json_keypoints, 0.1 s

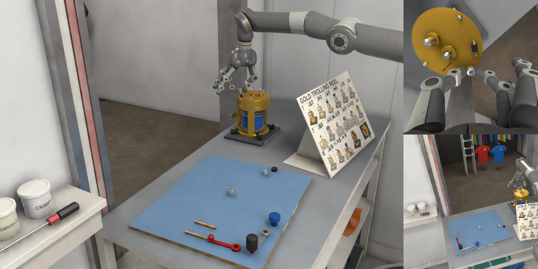R 870 -91 1007, 13 -4 -99, 73 68 6, 17, tips 0 -21 175, 30 97 175, 0 19 178, -30 100 174. Base. Camera 98 1320 1522, 52 -75 -41, -83 -56 -4
{"arm": {"points": [855.1, -85.7, 1126.0, 856.9, -103.1, 1005.9, 883.6, -78.1, 1008.3], "thumb": [0.0, -20.6, 175.1], "index": [30.3, 96.6, 175.3], "middle": [0.0, 19.3, 178.1], "ring": [-30.3, 100.5, 173.9]}, "base": [0.0, 0.0, 0.000]}

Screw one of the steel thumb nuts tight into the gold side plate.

{"arm": {"points": [854.8, -85.5, 1125.0, 857.8, -103.3, 1004.8, 884.5, -75.8, 1007.6], "thumb": [0.0, -22.1, 175.1], "index": [30.3, 98.7, 175.2], "middle": [0.0, 20.9, 178.1], "ring": [-30.3, 101.6, 173.8]}}
